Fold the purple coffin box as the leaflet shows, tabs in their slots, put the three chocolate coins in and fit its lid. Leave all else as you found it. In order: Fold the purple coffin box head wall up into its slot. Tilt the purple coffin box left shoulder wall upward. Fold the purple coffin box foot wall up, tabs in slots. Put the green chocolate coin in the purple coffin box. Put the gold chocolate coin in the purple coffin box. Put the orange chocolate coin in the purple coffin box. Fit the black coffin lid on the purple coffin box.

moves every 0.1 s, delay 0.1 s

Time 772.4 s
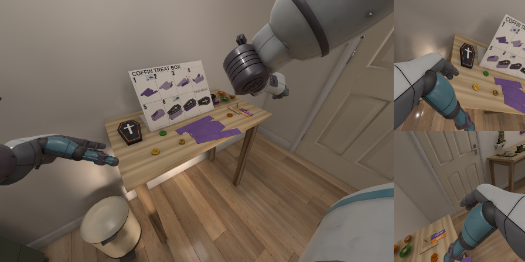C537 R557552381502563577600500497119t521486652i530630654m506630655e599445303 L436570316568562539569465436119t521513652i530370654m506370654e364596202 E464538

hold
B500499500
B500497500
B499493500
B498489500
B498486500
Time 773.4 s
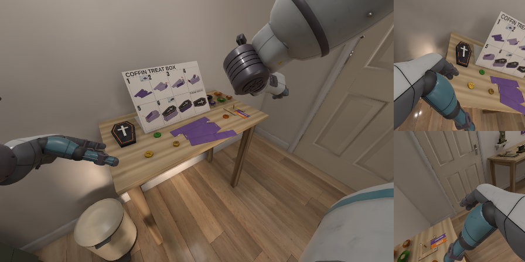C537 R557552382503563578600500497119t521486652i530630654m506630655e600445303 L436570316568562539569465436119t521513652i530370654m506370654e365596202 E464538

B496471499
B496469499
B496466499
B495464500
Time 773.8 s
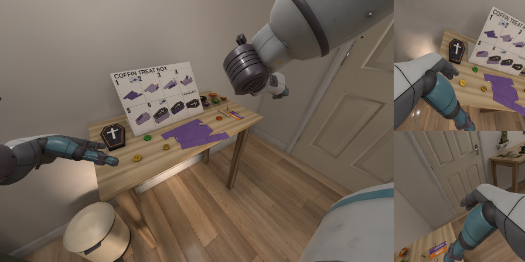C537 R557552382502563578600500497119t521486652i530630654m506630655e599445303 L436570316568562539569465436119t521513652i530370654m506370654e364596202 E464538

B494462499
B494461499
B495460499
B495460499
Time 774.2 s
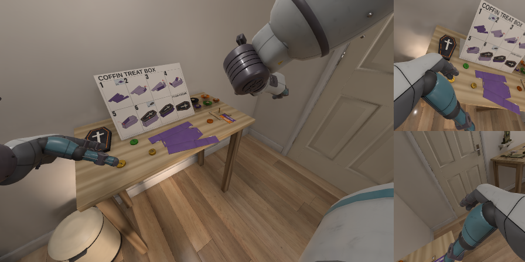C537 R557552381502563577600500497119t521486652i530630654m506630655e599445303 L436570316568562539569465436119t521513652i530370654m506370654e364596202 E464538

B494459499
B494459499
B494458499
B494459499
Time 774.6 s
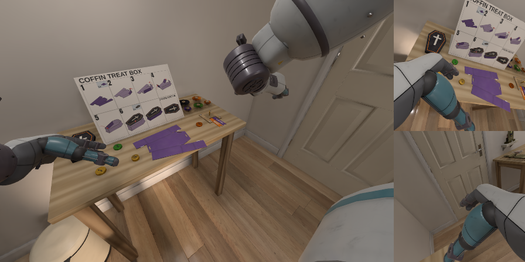C537 R557552381502563577600500497119t521486652i530630654m506630655e599445303 L436570316568562539569465436119t521513652i530370654m506370654e365596202 E464538

B495460499
B495461499
B495462499
B495463499
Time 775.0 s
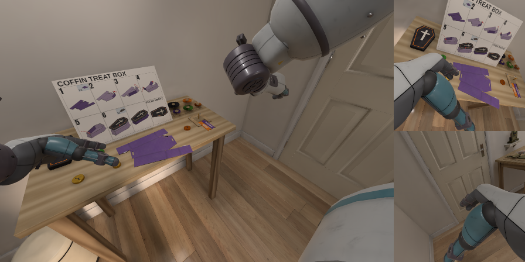C537 R557552381502563577600500497119t521486652i530630654m506630655e599445303 L436570316568562539569465436119t521513652i530370654m506370654e364596202 E464538

B495465499
B495468499
B496471499
B497473499
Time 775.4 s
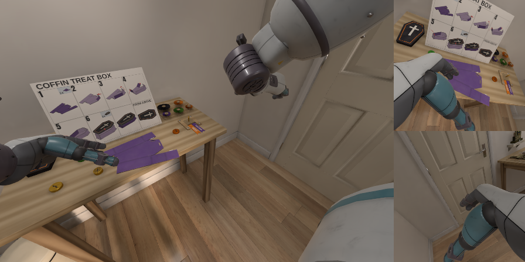C537 R556552381502563577600500497119t521486652i530630654m506630655e599445303 L436570316568562539569465436119t521513652i530370654m506370654e364596202 E464538

B497475500
B497478500
B497482500
B498485499
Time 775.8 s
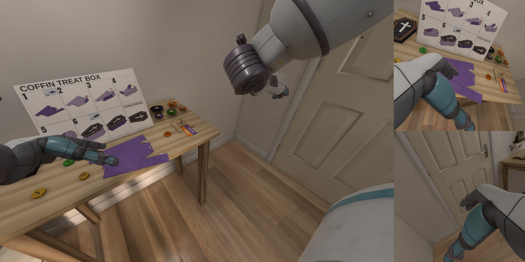C537 R557552381502563577600500497119t521486652i530630654m506630655e599445303 L436570316568562539569465436119t521513652i530370654m506370654e364596202 E464538

B498489499
B499492500
B499496500
hold
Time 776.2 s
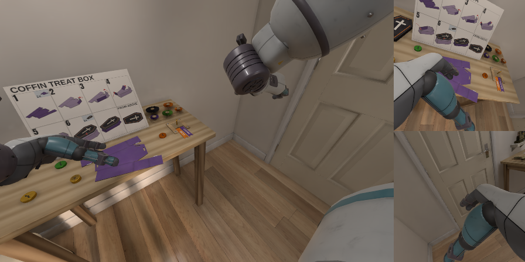C537 R556552381502563577600500497119t521486652i530630654m506630655e599445303 L436570316568562539569465436119t521513652i530370654m506370654e364596202 E464538

hold
hold
hold
hold
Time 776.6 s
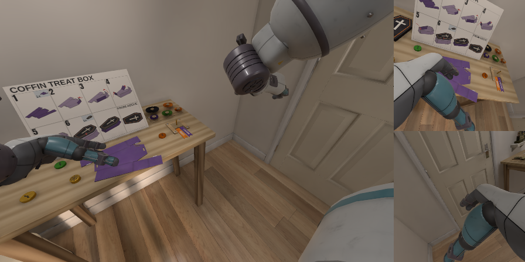C537 R557552382502563578600500497119t521486652i530630654m506630655e599445303 L436570316568562539569465436119t521513652i530370654m506370654e364596202 E464538

E501500
E516501
E545503
E580505
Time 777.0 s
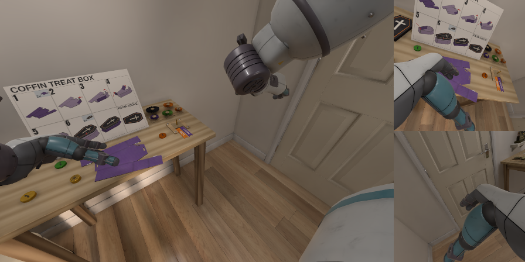C537 R558552381503563577600500496119t521486652i530630654m506630655e600445302 L437570317568562539568465435119t521513652i530370654m506370654e364596203 E464538

E606507
E615508
E603507
E572505
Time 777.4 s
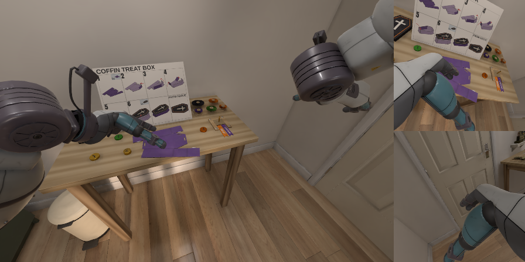C539 R609551349531563571592500460119t521486652i530630654m506630655e620444261 L473570333578562511540465415119t521513652i530370654m506370654e364596254 E485539

hold
hold
hold
hold
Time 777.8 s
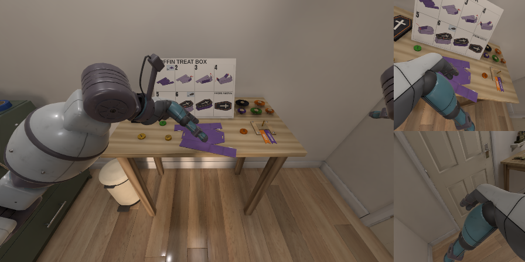C540 R635551319547563561579500439119t521486652i530630654m506630655e624444230 L500569336578562492518465408119t521513652i530370654m506370654e374595286 E499540

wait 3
Li499500500m500503500
Li497500500m500524497
Li494500500m501558479
Li493500499m502568450
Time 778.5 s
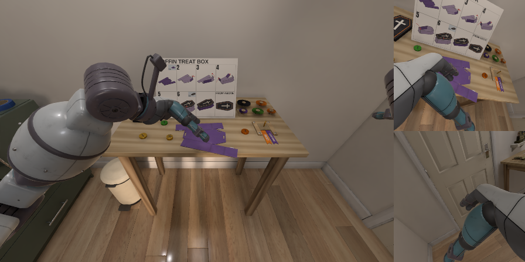C540 R636551318548563561579500439119t521486652i530630654m506630655e624444230 L500569336578562492518465408116t521514652i528371654m506384653e375595286 E500540

Lm502549445
Lm502520460
hold
Lm501501494
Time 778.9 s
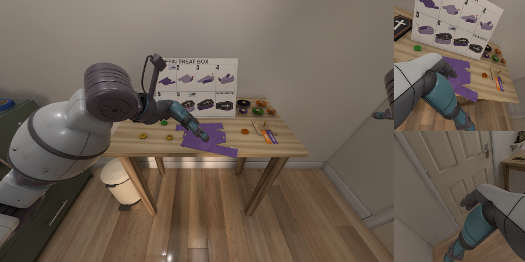C540 R636551318548563561579500439119t521486652i530630654m506630655e624444230 L500569336578562492518465408083t521514652i522374654m508445596e375595286 E500540

Lm500500498
Ri499500500m500497500
Ri497500500m500476497
Ri494500499m501442479
Ri493500499m502431450
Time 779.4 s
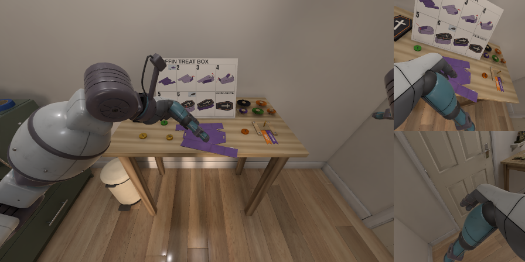C540 R636551318548563561579500439119t521486652i529630654m506624654e624444230 L500569336578562492518465408083t521514652i522375654m508446593e375595286 E500540

Rm502451445
Rm502480460
hold
Rm501499494
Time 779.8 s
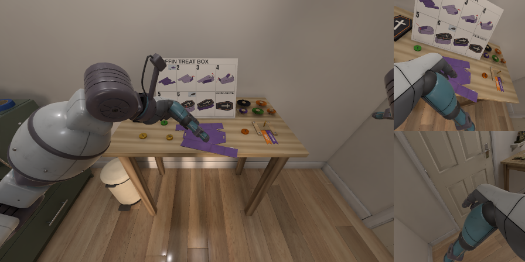C540 R636551318548563561579500439085t521486652i522629653m508555599e624444230 L500569336578562492518465408083t521514652i522375654m508446593e375595286 E500540

Rm500500498
hold
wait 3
Rt500502501i499491502 L500501503503502502500t500498501i499502501
Rt500505501i499487502 L500502506506504503500t500495501i499506500
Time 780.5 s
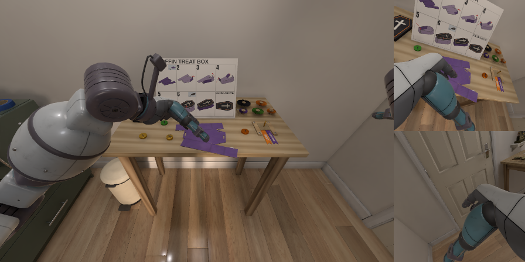C540 R636551318548563561579500439085t521486652i522629653m508554593e624444230 L500569336578562492518465408083t521514652i522375654m508446593e375595286 E500540

Rt500508501i500485501 L500502509509506505500t500492501i500509500
Rt500511501i500488500 L500503512512508507500t500489501i500510500
Rt500512501i500490500 L500504514514510508500t500488501i500510500
Ri500490498 L500505515514510509500i500510500
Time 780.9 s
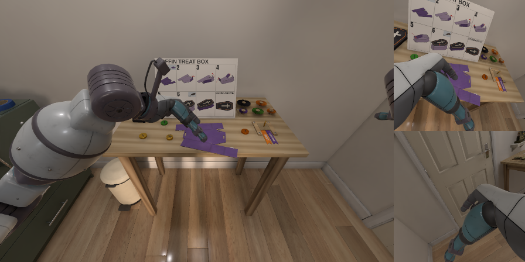C540 R636551318548563561579500439069t521494654i522613654m508554593e624444230 L500570340573568493512478403071t521506654i522384654m508446593e374594287 E500540

Rt500505498i501489492 L500504514514511509500t500495498
Rt500506499i502489487 L501504514513511509500t500494499i500505500
Rt500509500i503491484 L500504515513512509500t500492500i500504499
Rt500509499i501497492 L500504515512512509500t500495500
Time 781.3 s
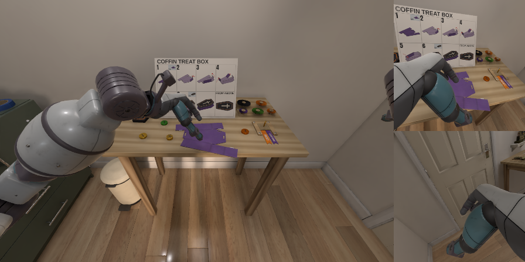C540 R636551318548563561579500439051t522504653i523598647m508554593e624444230 L500573346563578497498498400056t522496653i522394655m508446593e372592287 E500540

Rt501510492i501497493 L500505515512512509500t500495500
Rt502512484i500497497 L500505514511513509500t500496499
Rt502511481 L500505514511513510500t500497500i500504499m500500499
Rt500504491 L500504514511513510500t500499500i500500499m500499500
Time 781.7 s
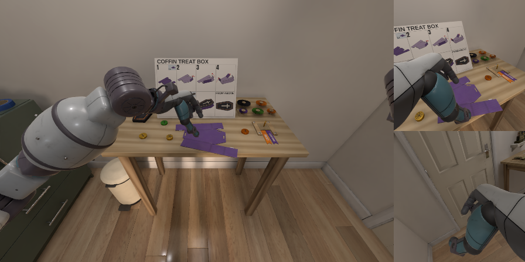C540 R636551318548563561579500439035t523518646i524592635m508554593e624444230 L499575352551586501479513403047t522489653i522397654m508446593e371588288 E500540

Rt500503494 L501505514510514510500t497499500i500499500m500500501
Rt499500502i500498500 L501504515509514510500t497500499m500500501
Rt500503501i500496499m500500497 L501505515508514510500t498500499e501486509
Rt501501498i500501500m500501500 L501505514508514510500t500500499
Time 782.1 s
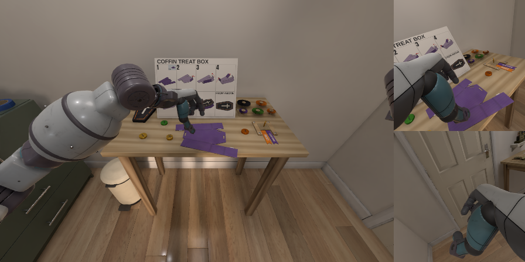C540 R636551318548563561579500439028t523524635i525591635m508554593e624444230 L499577358538592505458522412046t520487653i522397653m508446593e372584291 E500540

Ri500502500m500500501 L500505514508515511500t501500500
L500505515507515511500
Rt500500499 L501505515506515511500
L501505515505515511500
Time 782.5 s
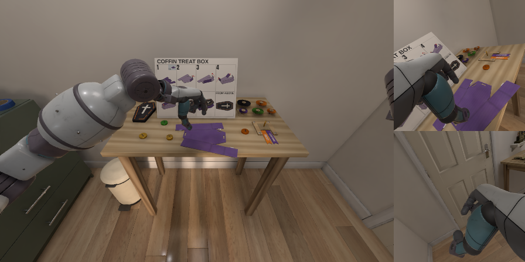C540 R636551318548563561579500439027t524525633i525591635m508554593e624444230 L499580365525596509437523426046t520487652i522397653m508446593e373579295 E500540

L501505514505515512500
L501505514505515512500
L501505514504515512500
L501505515503515512500
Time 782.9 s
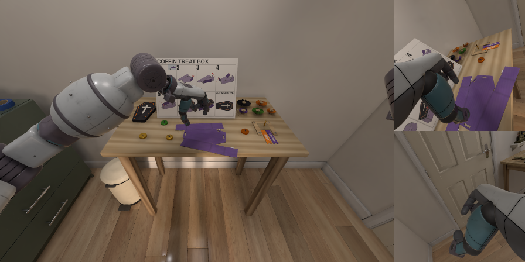C540 R636551318548563561579500439027t524525633i525591635m508554593e624444230 L498582371511599512419516443046t520487652i522397653m508446593e377574301 E500540

L501507515503515512500
L501511514502515511500
L500525510501511509500
L500536506501506505500e504508499
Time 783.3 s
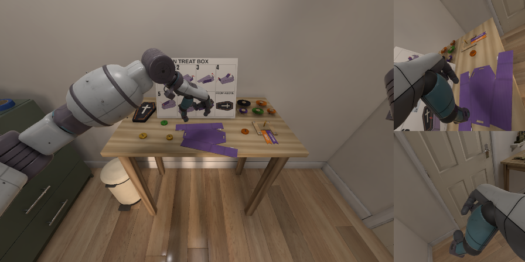C540 R636551318548563561579500439027t524525633i525591635m508554593e624444230 L498585377498599515407503463046t520487652i522397653m508446593e383570307 E500540

L500537502501503502500
L499527501
L500515500
hold
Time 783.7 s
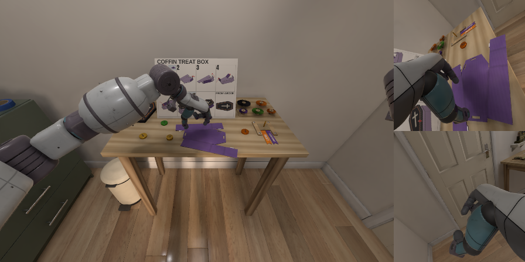C540 R636551318548563561579500439027t524525633i525591635m508554593e624444230 L498599379494598516405499469046t520487652i522397653m508446593e384574306 E500540

hold
hold
hold
R500501500
R500503498500501502500
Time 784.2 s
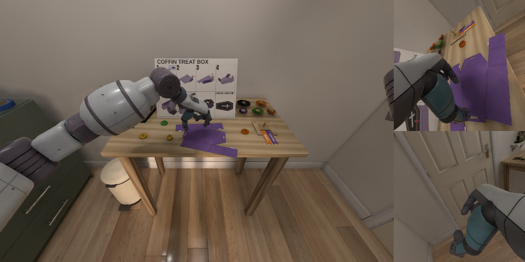C540 R636551318548563561579500439027t524525633i525591635m508554593e624444230 L498600379494598517405499469046t520487652i522397653m508446593e384575305 E500540

R500506497499502504500
R500509495499502506500e505504495
R499513493499503508500e507505493
R497516491499504510500e510507492
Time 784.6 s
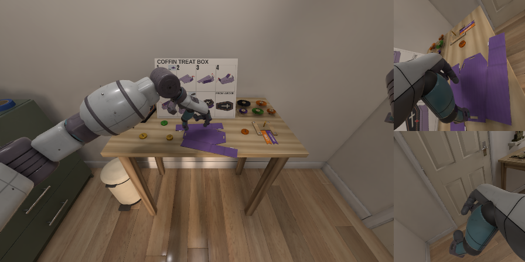C540 R635553317546566560578503437027t524525633i525591635m508554593e626445229 L498600379494598517405500469046t520487652i522397653m508446593e384575305 E500540

R496519490499504512500e512509491
R495522490499505514500e514510490 L500500500
R492525489499506517500e516512489
R488526489499506519500e517514487
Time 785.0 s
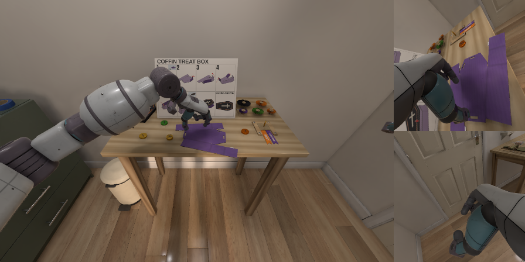C540 R634561313538573557572515432027t524525633i525591635m508554593e630448226 L498600379494598517405500469046t520487652i522397653m508446593e384575305 E500540

R484527489499506521500e519516486
R480527490500507523500e520519485
R475527491500508525500e521521485
R470526493501508527500e522524485
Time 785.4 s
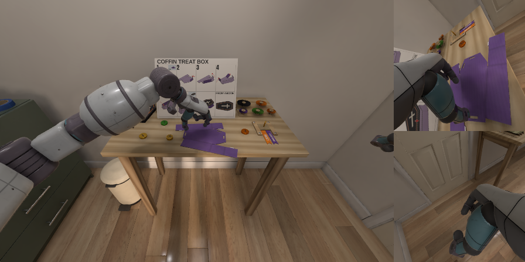C540 R627573309521582554558534426027t524525633i525591635m508554593e638455220 L498600379494598517405500469046t520487652i522397653m508446593e384575305 E500540

R466523496502508528500e523526485
R462519500503509530500e524528485
R458515503503510531500e524532486
R454510506504510533500e524535486
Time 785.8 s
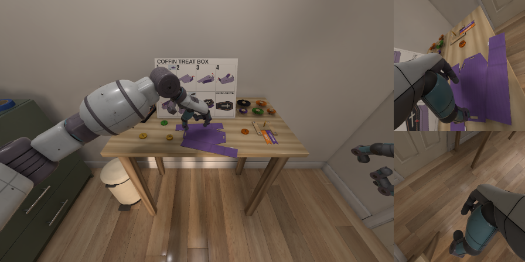C540 R612583307495583555531554422027t524525633i525591635m508554593e647465215 L498600379494598517405500469046t520487652i522397653m508446593e384575305 E500540

R452504510504511534500e524537487
R452497515505512534500e524540488
R453491519505513535500e524543490
R455484523506513535500e523545491
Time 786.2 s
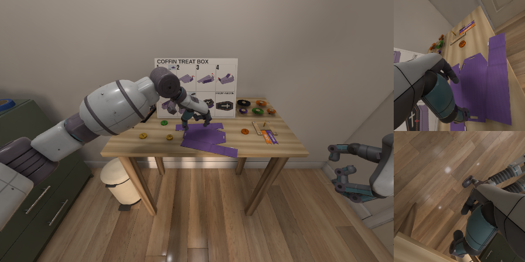C540 R591584311469571563490564424027t524525633i525591635m508554593e656478211 L498600379494598517405500469046t520487652i522397653m508446593e384575305 E500540

R459478527506514535500e521547494
R464474530505516535500e519549497
R470471533504517536500e518551498
R476469535502517535500e516551502
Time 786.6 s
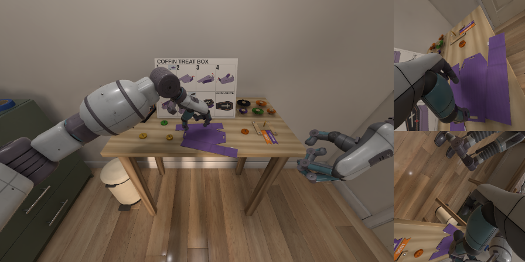C540 R574575322455547576446553435027t524525633i525591635m508554593e664496209 L498600379494598517405500469046t520487652i522397653m508446593e384575305 E500540

R482470536501518534500e513551506
R487471537499519533500e511551508
R492474537497519531500e508552512
R495479537495518530500e507553514
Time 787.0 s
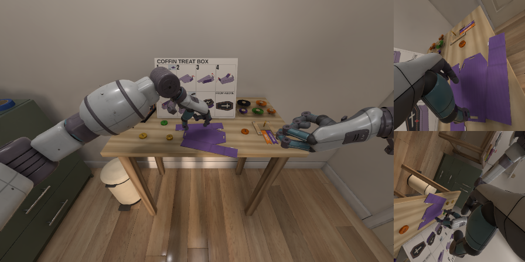C540 R566562337460526588413519455027t524525633i525591635m508554593e669515211 L498600379494598517405500469046t520487652i522397653m508446593e384575305 E500540

R497485537493517529500e504550518
R498491537490517527500
R498497535487516525500
R496502534486514523500
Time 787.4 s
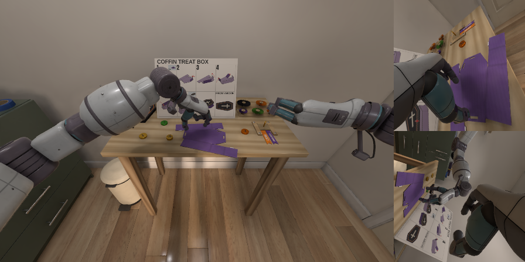C540 R565556354475524594405473482027t524525633i525591635m508554593e671539220 L498600379494598517405499469046t520487652i522397653m508446593e384575305 E500540

R494508533484513520500
R493513532482512517500e493538530
R492516529481511514500e491534531
R491525526478510512500e489535531
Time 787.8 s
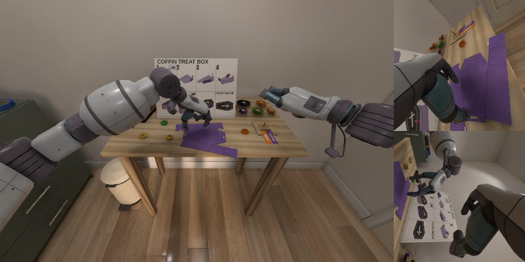C540 R564559365482537591414450504027t524525633i525591635m508554593e669550228 L498600379494598517405499469046t520487652i522397653m508446593e384575305 E500540

R490528523477509508500e488533531
R491527518478507504500e487525530
R489528512478504502500e487521529
R487527507479502500500e487517528
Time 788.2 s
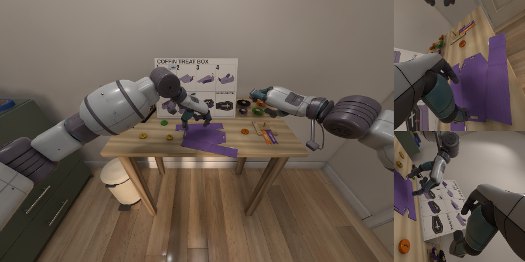C540 R561571374487562577422445531027t524525633i525591635m508554593e664562241 L498600379494598517405499469046t520487652i522397653m508446593e384575305 E500540

R485526501479499498500e487515527
R484523496480497497500e487512526
R484519492481495497500e487510525
R483516489482493497500e487508524
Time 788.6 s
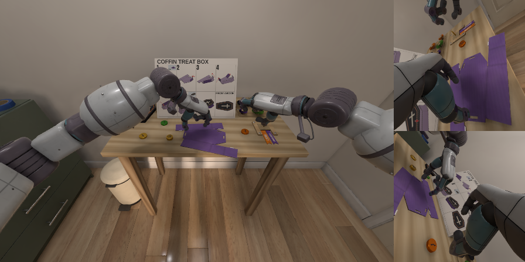C540 R555583374488582556422458545027t524525633i525591635m508554593e659569252 L498600379494598517405499469046t520487652i522397653m508446593e384575305 E500540

R482513486483492497500e487507523
R482510485485491497500e488507521
R483507484486490497500
R485504484487490498500
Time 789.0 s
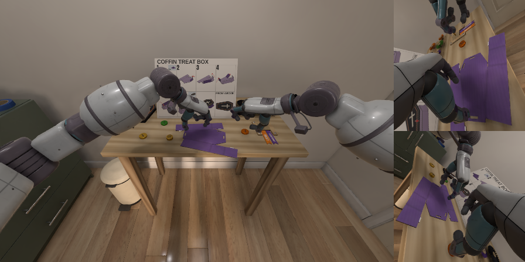C540 R547589367487593533415472545027t524525633i525591635m508554593e654572261 L498600379494598517405499469046t520487652i522397653m508446593e384575305 E500540

R487502484489490498500
R488501484490491498500
R489500486491492498500
R491499488493492499500
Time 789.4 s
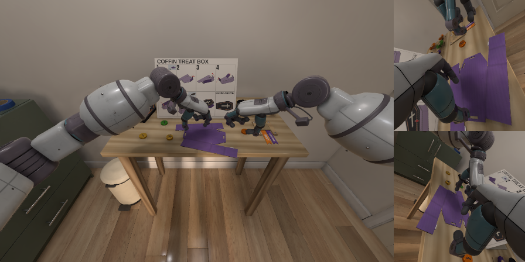C540 R542590360486598516409481536027t524525633i525591635m508554593e650573268 L498600379494598517405499469046t520487652i522397653m508446593e384575305 E500540

R493499489494493499500
R495498491495495499500
R496498494496496499500
R498499496498497500500
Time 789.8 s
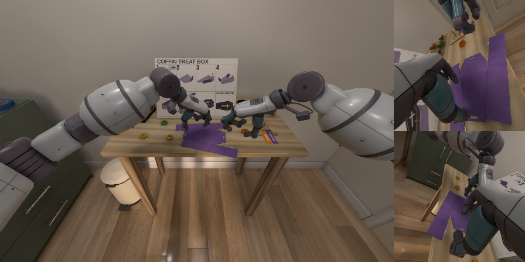C540 R538590355487599506405485529027t524525633i525591635m508554593e647573272 L498600379494598517405499469046t520487652i522397653m508446593e384575305 E500540

R499500498
hold
hold
R500507500
